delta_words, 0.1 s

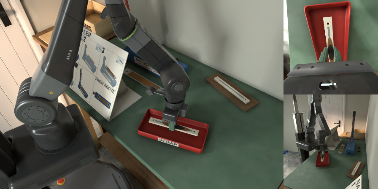R 67 688 518, 0 100 0, 39 0 92, 21. Base. Camera 736, -5 71 70, 100 7 0

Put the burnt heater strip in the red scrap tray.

R right 1 down 17 close 10 B500500500
